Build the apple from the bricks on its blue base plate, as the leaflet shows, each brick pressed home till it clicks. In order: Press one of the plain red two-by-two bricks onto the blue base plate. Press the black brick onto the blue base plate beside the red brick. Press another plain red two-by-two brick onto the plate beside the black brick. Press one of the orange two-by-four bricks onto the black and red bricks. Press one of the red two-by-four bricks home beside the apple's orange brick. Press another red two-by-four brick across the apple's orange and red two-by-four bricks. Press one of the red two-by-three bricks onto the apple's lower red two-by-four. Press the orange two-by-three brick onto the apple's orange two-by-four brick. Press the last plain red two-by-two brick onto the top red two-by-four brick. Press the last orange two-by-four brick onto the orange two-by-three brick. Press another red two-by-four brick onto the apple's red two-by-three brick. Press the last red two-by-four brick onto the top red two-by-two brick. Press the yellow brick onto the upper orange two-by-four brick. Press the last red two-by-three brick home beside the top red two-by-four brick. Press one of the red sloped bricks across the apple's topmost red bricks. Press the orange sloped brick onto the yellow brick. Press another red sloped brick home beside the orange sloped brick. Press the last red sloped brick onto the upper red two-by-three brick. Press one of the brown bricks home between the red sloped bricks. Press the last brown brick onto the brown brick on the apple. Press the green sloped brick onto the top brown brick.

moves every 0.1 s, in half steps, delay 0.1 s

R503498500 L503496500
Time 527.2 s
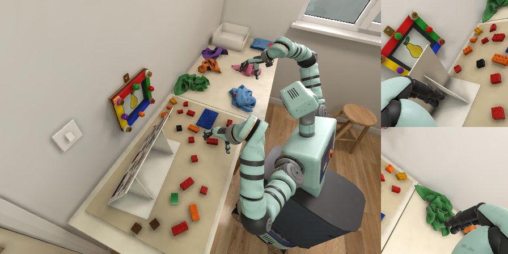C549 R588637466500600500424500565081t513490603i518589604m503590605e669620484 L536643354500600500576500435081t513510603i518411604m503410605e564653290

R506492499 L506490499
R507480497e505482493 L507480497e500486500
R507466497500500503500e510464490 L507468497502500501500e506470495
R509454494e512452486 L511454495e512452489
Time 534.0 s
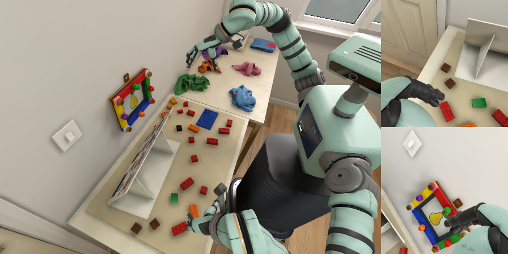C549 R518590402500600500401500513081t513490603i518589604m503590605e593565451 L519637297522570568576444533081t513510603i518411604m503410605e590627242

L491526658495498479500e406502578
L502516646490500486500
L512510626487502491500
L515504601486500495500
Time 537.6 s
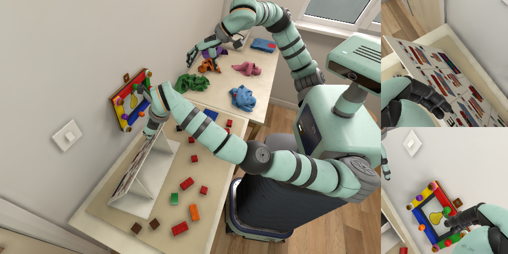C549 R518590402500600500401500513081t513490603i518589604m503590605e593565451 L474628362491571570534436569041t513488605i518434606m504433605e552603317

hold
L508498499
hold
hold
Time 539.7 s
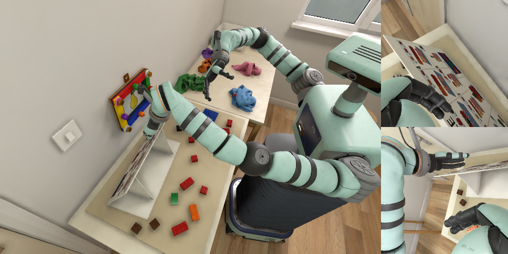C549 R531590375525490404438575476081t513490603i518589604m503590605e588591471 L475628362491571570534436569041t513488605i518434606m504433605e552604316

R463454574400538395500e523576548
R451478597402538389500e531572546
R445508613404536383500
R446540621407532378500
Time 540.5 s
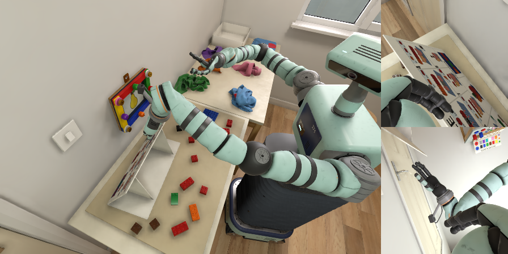C549 R510597418407464488506517402081t513490603i518589604m503590605e606619491 L475628362491571570534436569041t513488605i518434606m504433605e552604316

R541638556435526391500e549524520
R563636539446528393500e546514518
R580632525455528397500e543510516
R594624515464526401500e536508511
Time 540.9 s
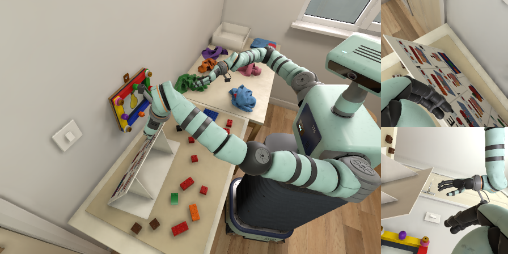C549 R521634434416555506473470409081t513490603i518589604m503590605e618624497 L475628362491571570534436569041t513488605i518434606m504433605e552604316

R602604508473524410500e533502509
R604586502480520420500e525502506
R598566500488518430500e519502504
R585548501493514441500e515502503
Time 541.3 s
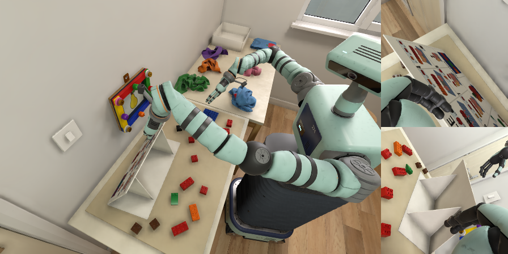C549 R544658436468595502441481422081t513490603i518589604m503590605e627625499 L475628362491571570534436569041t513488605i518434606m504433605e552604316

R569534500495510455500e509502501
R551520497497508469500e504502501
R533510499499504480500e498502499
Re494504498
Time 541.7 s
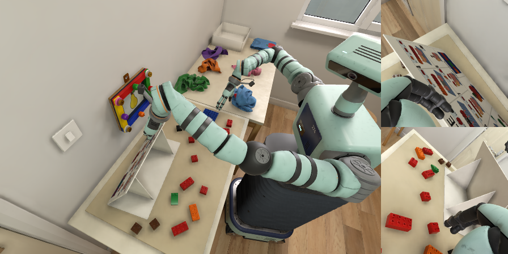C549 R559666436498600500431498427081t513490603i518589604m503590605e631625500 L475628362491571570534436569041t513488605i518434606m504433605e552604316

R504498498
R502496497500500500500
hold
R501496498t500501500i500499500m500499500
R493500485500494500500t500506501i500494501m500493500 L515498486498504499500
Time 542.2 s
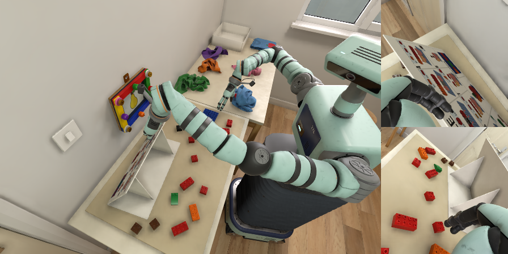C549 R560666436500600500431500427081t513490603i518589604m503590605e631624500 L475628362491571570534436569041t513488605i518434606m504433605e552604316

R480508466500484500500t500511501i500488501m500488500 L526500474492510497500
R465516446502476501500t500515501i500486501m500488500 L539502459487516498500
R456522430502468501500t500513500i500488500m500488500 L550504447482522497500
R452526422500464500500t500512500i500489500m500488500 L556502442481524499500
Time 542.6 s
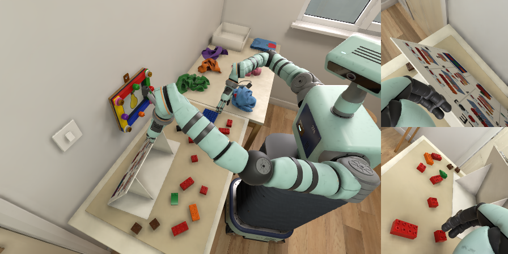C549 R555668429500600500440500420067t513499605i518578606m503579605e621632497 L480628357496575566538440570041t513488605i518434606m504433605e551606307

R452530419500464500500t500503500i500498500m500498500 L560502442481526499500
R453534421500464503500t500502500i500500499m500499500 L562502443478526499500
R452538422500464503500t500503500i500497500m500496500 L559502444478526499500
R451540424499464502500t500507500m500496500 L554510448480528501500
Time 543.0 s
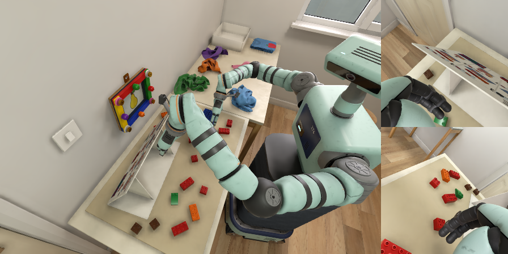C549 R544676412500600500464500407051t513508605i518571605m503572605e601644485 L492630344507584554551451570041t513488605i518434606m504433605e553608290

R451542424499464502500t499500500i500499500m500499500 L550520450480528503500e517518448
R451546424500466503500t499500500i500499500m500499500 L546528452480526503500e519526452
R450550425500466503500t500508499i500494499m500496499 L541538456479526505500
R451554427499466502500t500501500i500498500m500497500 L539548459481528506500
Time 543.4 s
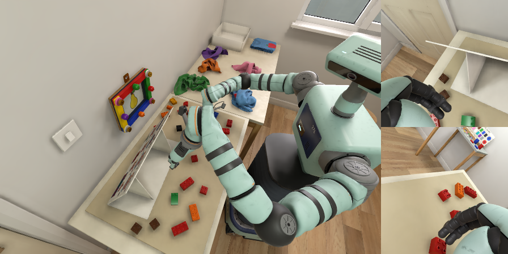C549 R534684397501600500488500401044t513512605i518568605m504569605e586650466 L502634334513591540565462566041t513488605i518434606m504433605e558611276

R454554431499468502500m500499500 L535554461483528507500
R462546443500474503500 L531560463481528509500
R473534459500480503500 L529566466483528510500e525560464
R486518478500488503500 L529570469482528512500e530566465
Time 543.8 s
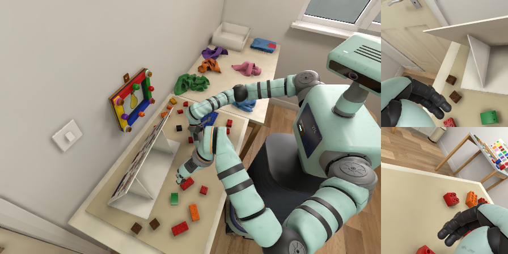C549 R522698380501600500516500401041t512513605i518566605m504567605e576652442 L510648323514597522581477554041t513488605i518434606m504433605e564620266

R496504495 L529572469484528513500e536566467
L528572471485528514500
L528574471485526514500
L523562475488522511500
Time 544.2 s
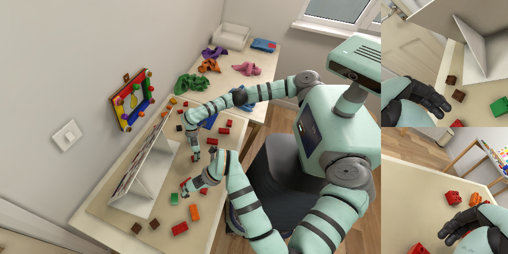C549 R520700377500600500522500402041t512512605i518566605m504567605e574652436 L516665315507600507593491536041t513488605i518434606m504433605e572634257

L517544480491518509500
L510526490495510507500
hold
hold
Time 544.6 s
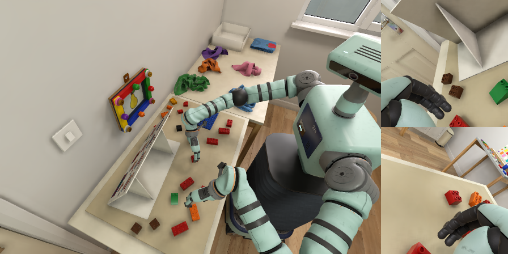C549 R520700377500600500522501402041t512512605i518566605m504567605e574652436 L519676310500600500597500524041t513488605i518434606m504433605e580640252

L502496501500500500500
L502496501
R504496501
R506494502
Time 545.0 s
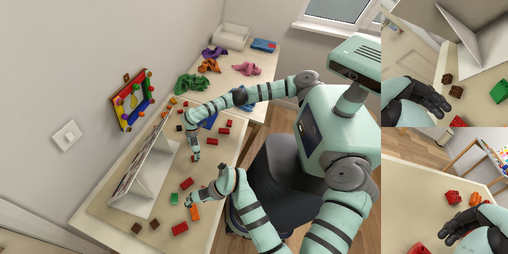C549 R520700377500600500522500402041t512512605i518566605m504567605e574652436 L519676310500600500597500524041t513488605i518434606m504433605e580641252

hold
L503496502
hold
hold
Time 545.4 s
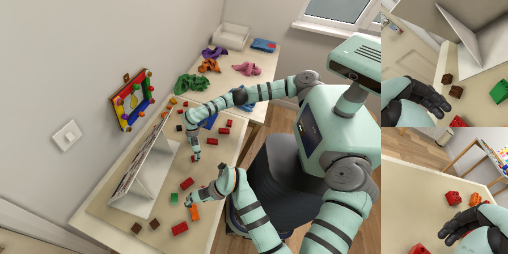C549 R520700377499600500522501402041t512512605i518566605m504567605e575652436 L519676310500600500597500524041t513488605i518434606m504433605e580640252

R504508501
R506520502498500499500
R505526503
R503528502
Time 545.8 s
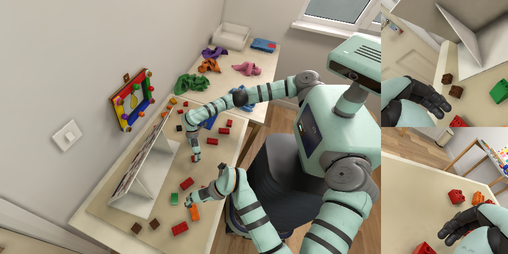C549 R520704377500600500522500402041t512512605i518566605m504567605e575653436 L519676310500600500597500524041t513488605i518434606m504433605e580640252

R503522502
R504512501t500503500i500497500m500497500
R504506501t500508500i500492500m500492500
R503502502t500512500i500488500m500488500
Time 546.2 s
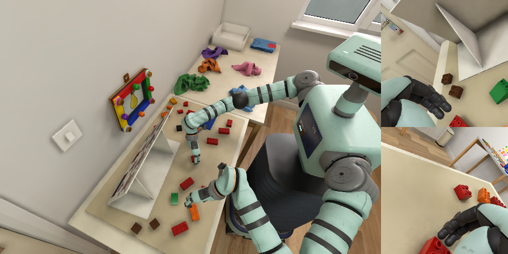C549 R521708377500600500522500402039t512513605i518565605m504566605e576655434 L519676310500600500597500524041t513488605i518434606m504433605e580640252

Rt500502500i500499500m500499500
R502492504t501508498i500496499m500499499
R507480515500494500500t502516495i500491497m500497498
R511468530500488500500t502521494i499486496m500494498
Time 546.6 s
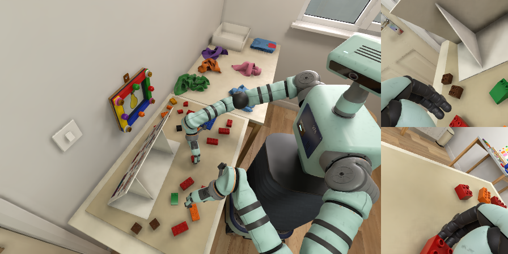C549 R521708377500600500522500402030t512518605i518560605m504561605e576655434 L519676310500600500597500524041t513488605i518434606m504433605e580640252

R518468557500480500500m500493498
R524474581500470500500t502519494i499485496m500492498
R527478590500466500500
R527480590501464498500t502520494
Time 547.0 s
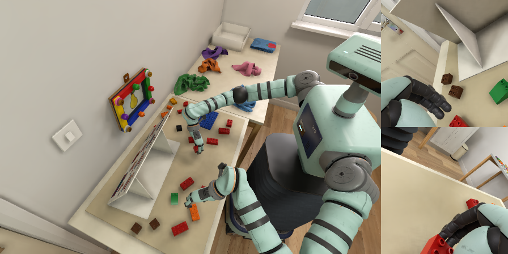C549 R524703389500600500536500407026t513520604i517559605m503560605e577654443 L519676310500600500597500524041t513488605i518434606m504433605e580640252

R526486592501464498500
R528490593500464500500
R528494593501464498500
R529496591501464498500
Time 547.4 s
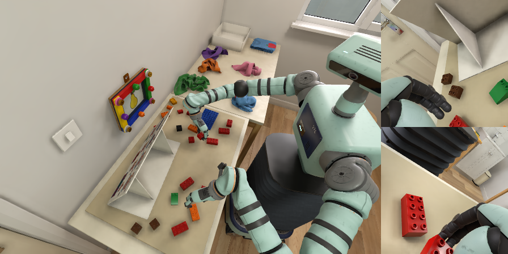C549 R530700411499600500563500422026t513520604i517559605m503559605e580652454 L519676310500600500597500524041t513488605i518434606m504433605e580640252

R527500590501464498500
R527502590500464497500
R527508590500464500500
R527514587500466500500
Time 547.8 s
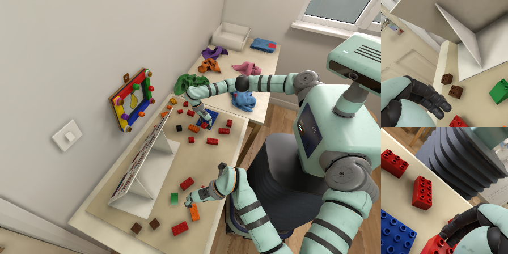C549 R536701431500600500581500442026t513520604i517559605m503559605e583649462 L519676310500600500597500524041t513488605i518434606m504433605e580640252

R522514569501472498500
R515510548501480498500
R510504524
hold
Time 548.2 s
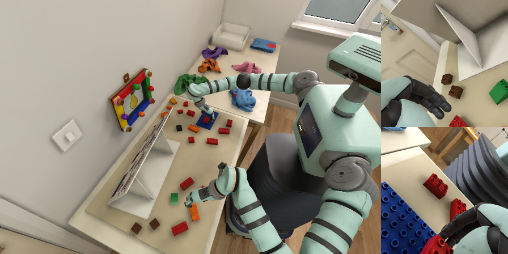C549 R539704444500600499591499458026t513520604i517559605m503559605e586649467 L519676311500600500597500524041t513488605i518434606m504433605e580640252

hold
R502496501
R502498501
R500504500501498498500
R500510500502496497500
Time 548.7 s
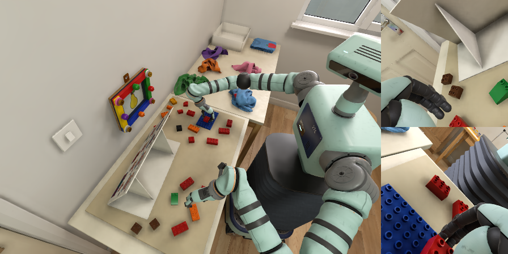C549 R539704445501600500591499458026t513520604i517559605m503559605e586649467 L519676311500600500597500524041t513488605i518434606m504433605e580640252

R500510500
R501508498t501520494
R503508500
R503510500
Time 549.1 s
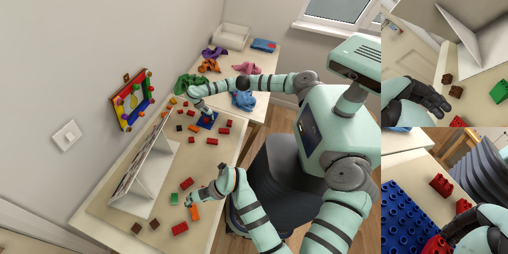C549 R539707445502600501591499459026t513520604i517559605m503559605e585650465 L519676310500600500597500524041t513488605i518434606m504433605e580640252

R503514500
R503516500
hold
hold
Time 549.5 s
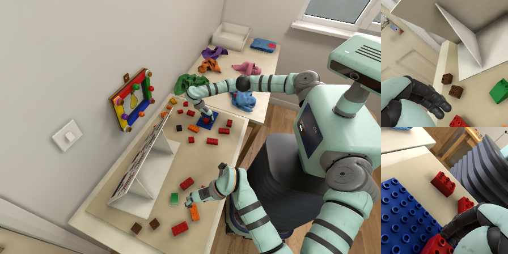C549 R539708445502600501591499459026t513520604i517559605m503559605e585650464 L519676310500600500597500524041t513488605i518434606m504433605e580641252

hold
R503504500
R503498500
R503492500
R503486500
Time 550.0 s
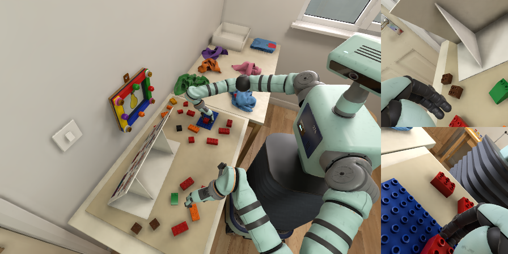C549 R539708445502600501591499460026t513520604i517559605m503559605e585650464 L519676311500600500597500524041t513488605i518434606m504433605e580641252

R502472497500504500500t502521494
R501462491500510500500
R499464484500520500500
R495472477500530500500
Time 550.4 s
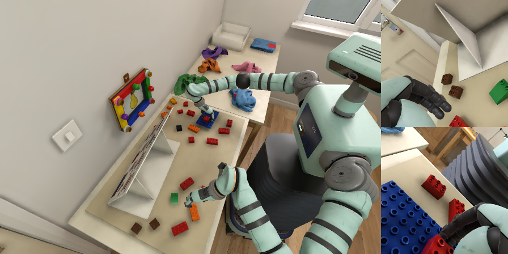C549 R539702443502600501589499454026t512520604i517559605m503559605e585647466 L519676310500600500597500524041t513488605i518434606m504433605e580640252

R494478471500534500500
R494484471500536500500
R494488471500536500500
R495494469500536500500
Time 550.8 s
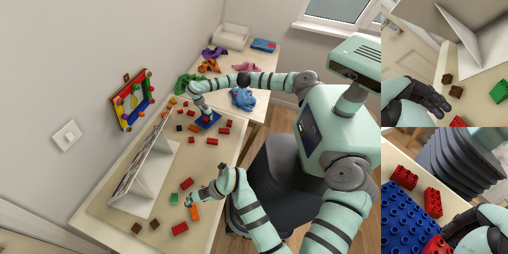C549 R537698438502600501576499435026t512520604i517559605m503559605e586646468 L519676310500600500597500524041t513488605i518434606m504433605e580640252

R493498468499536502500
R492500470499536502500
R494500471500536500500
R495500469500536500500
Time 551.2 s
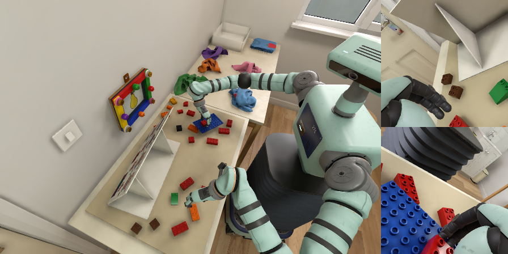C549 R535698430502600501553499415026t512520604i517559605m503559605e588649469 L519676311500600500597500524041t513488605i518434606m504433605e580640252

R495498469499536502500
R494496471499536502500
R494498471499536502500
R494498471499536502500
